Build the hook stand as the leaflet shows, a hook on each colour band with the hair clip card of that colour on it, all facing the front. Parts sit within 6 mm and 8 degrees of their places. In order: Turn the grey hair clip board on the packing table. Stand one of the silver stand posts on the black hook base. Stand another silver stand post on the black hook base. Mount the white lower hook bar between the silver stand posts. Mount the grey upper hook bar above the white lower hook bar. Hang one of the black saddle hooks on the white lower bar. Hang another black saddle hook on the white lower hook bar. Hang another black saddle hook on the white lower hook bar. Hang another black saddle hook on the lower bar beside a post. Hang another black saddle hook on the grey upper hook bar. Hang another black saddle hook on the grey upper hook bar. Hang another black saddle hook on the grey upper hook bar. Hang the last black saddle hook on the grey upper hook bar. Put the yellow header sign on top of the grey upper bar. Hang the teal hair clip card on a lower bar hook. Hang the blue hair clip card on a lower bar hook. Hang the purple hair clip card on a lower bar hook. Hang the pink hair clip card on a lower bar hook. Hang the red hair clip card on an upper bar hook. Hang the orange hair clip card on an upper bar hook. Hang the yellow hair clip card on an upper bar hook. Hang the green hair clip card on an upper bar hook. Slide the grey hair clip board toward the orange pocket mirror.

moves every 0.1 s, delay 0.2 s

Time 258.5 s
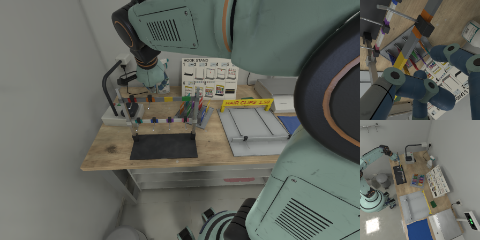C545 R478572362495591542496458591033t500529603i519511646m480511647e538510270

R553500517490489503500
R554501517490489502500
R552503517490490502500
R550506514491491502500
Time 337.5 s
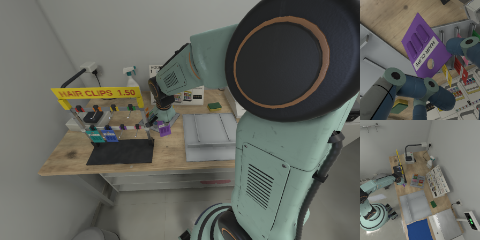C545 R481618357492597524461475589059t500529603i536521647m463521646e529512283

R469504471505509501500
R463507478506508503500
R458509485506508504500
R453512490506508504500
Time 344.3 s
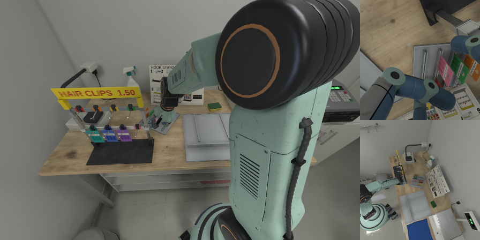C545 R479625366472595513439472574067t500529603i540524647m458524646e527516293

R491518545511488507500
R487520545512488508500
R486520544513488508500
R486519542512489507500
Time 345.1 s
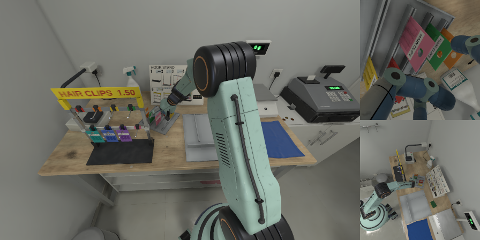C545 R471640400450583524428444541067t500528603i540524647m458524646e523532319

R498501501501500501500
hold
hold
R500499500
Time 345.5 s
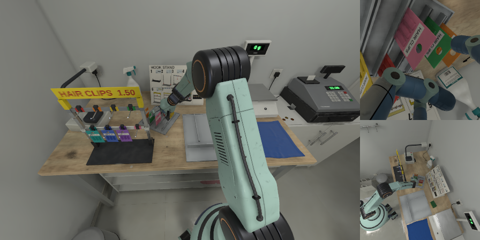C545 R470641403447581525428441537067t500529603i540524647m458524646e523535322

hold
hold
R500499500
hold
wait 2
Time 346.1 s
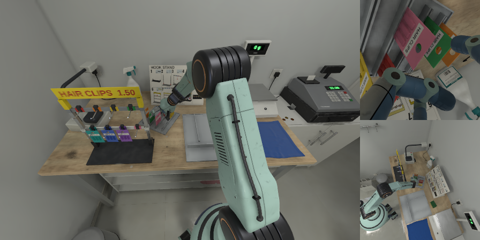C545 R470640403447581526428441537067t500529603i540524647m458524646e523535322

hold
R500503500
R500508500
R500513501
R501516501501500501500
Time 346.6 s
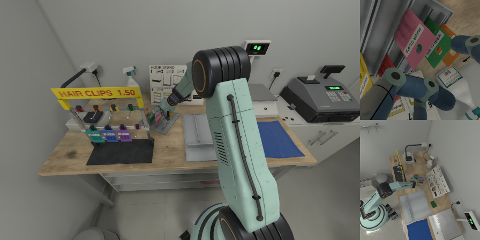C545 R470641403447581526428441537067t500529603i540524647m458524646e523535322

R501514501
R501510500
hold
hold
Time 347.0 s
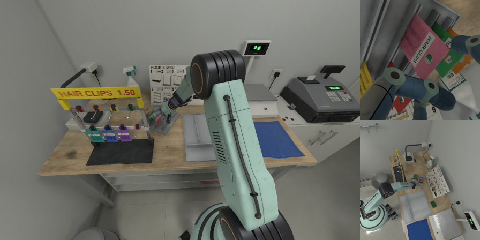C545 R470647404446580526429440537067t500529603i540524647m458524646e522537325

R500500500
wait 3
Ri497498500m503498500
hold
Ri497498500m503498500
Ri497498500m503498500
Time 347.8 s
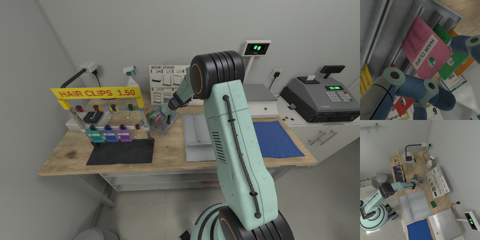C545 R470648403446580526429440537065t500529603i539523647m459524646e522538325

Ri497498500
Ri497498500m503498500
Ri497498500
Ri496498500m503499500
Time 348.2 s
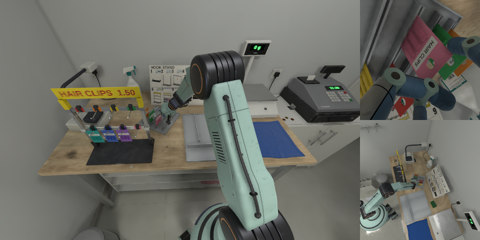C545 R470648403446580526429440537060t500529603i537521647m462521646e522538325

Ri496498499
Rm503500500
Ri496499499m504500500
hold
Rm505500500
hold
R500501500
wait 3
R500497500
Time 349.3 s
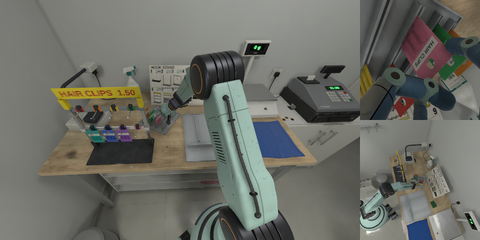C545 R470648403446580526429440537059t500528603i536521647m463522647e522538325

R500493500
R500486498
R502480495499501499500
R507477485495504496500
R511478472491508493500
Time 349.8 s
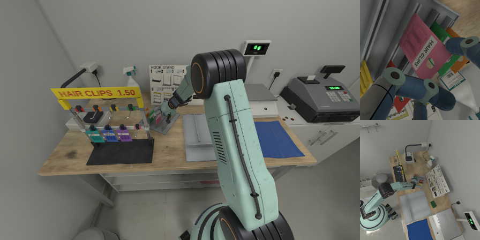C545 R470644403447580526429441537059t500529603i536520647m463522647e523535322

R516478460488512490500
R518479452486514488500
R516480449486516487500
R512481450488516487500
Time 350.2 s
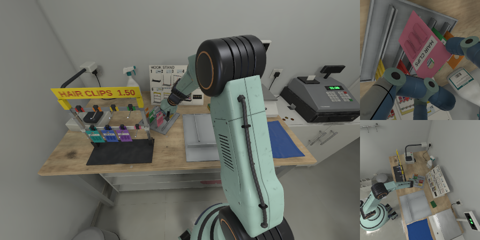C545 R475635392457588522429452551059t500529603i536520647m463522647e524527312

R504481452492516489500
R498482453495517490500
R490483455498518492500
R484484458501518493500
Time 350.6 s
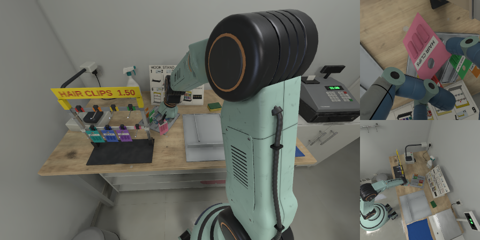C545 R480627370477596515437474574059t500529603i536520647m463522647e526517295

R478487461504517495500
R474492465506517497500
R472499471507517500500
R469505477509516502500
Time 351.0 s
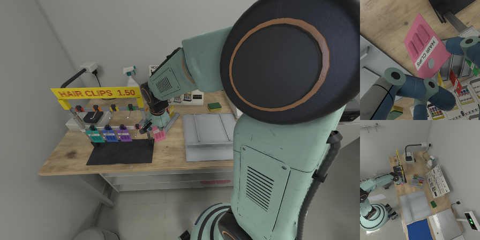C545 R475620351492597521457478587059t500529603i536520647m463522647e528512282

R465512483511515505500
R464517488512514507500
R467519492511512508500
R471517495510509508500
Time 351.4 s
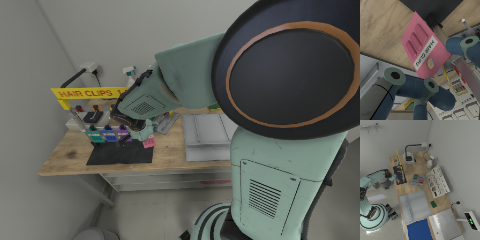C545 R461622341498593536479464591059t500529603i536520647m463522647e523513279

R479513497508507506500
R487508498505504504500
hold
R499501500
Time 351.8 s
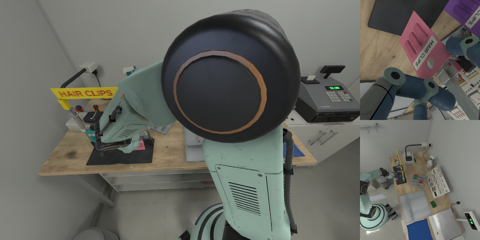C545 R449629339496586551496449586059t500529603i536520647m463522647e512516281

hold
hold
R500500502
R500500505499501501500
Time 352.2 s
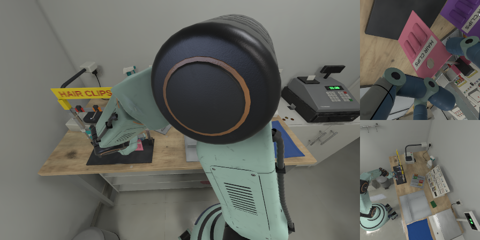C545 R447630339495585552498448585059t500528603i536520647m463522647e510517282

R500499509499502502500
R499499512498502502500
R499501513498501503500
R500503514499501504500
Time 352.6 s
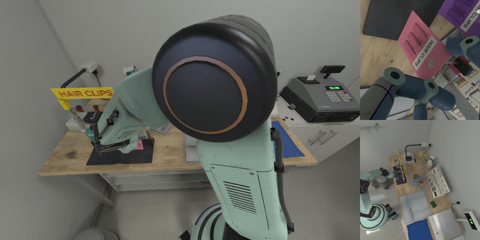C545 R447630341494586551501449586059t500529603i536520647m463522647e510517283

R500503514500500504500
R500502515500500504500
R500500515500500503500
R500499516500500503500
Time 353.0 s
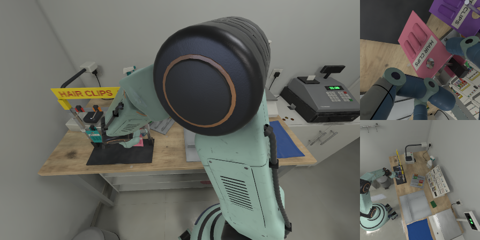C545 R447631347490586550504450587059t500529603i536520647m463522647e510518285

R499499513
R499499508
hold
hold
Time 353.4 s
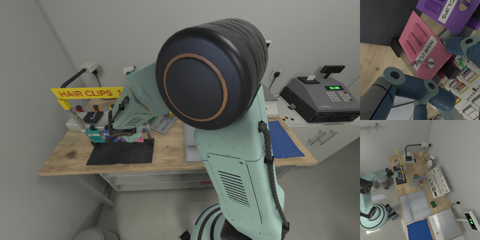C545 R446631353487586550506451587059t500529603i536520647m463522647e510519287

R501500500
hold
Ri503502500m496502500
Ri504502500
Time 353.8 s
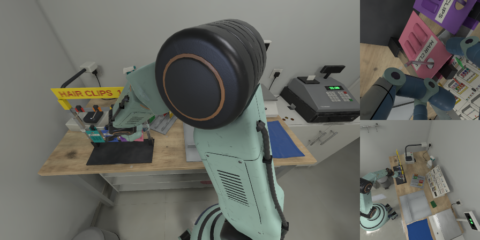C545 R446630354487586550506451587059t500529603i536520647m463522647e510519288

Rm496502500
Rm496502500
Rm498502500
hold
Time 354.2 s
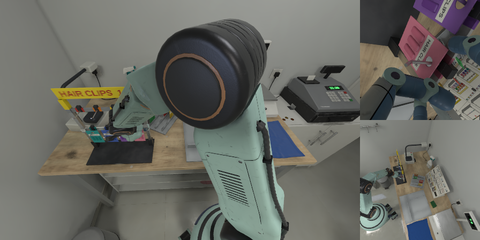C545 R446630354487586550506451587064t500529603i539522647m460523647e510519288

Ri499500500
hold
hold
hold
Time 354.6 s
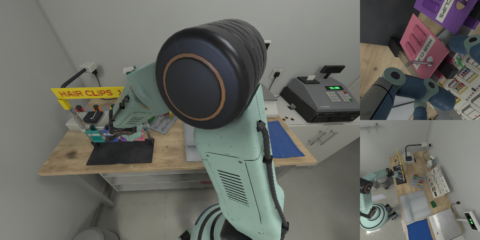C545 R446630354487586550506451587065t500529603i539522646m459525647e510519288

hold
hold
hold
R500497499
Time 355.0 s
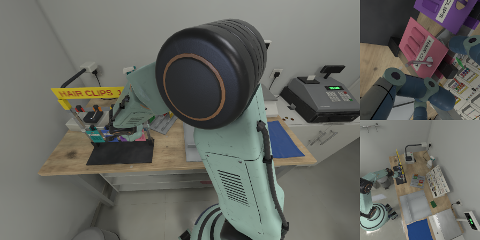C545 R446630354487586550506451587065t500529603i539522647m459525647e510519288

R501493497
R503488495
R506485493499499500500i501500500m500499500
R515487495497496498500i501501500
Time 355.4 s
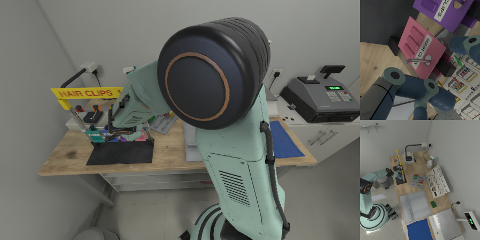C545 R447629353487586550506451587065t500529603i539522647m459525647e511518287

R527492498495493496500m499499500
R539500502494490495500i501501500
R546505506493487493500
R546507509493486493500
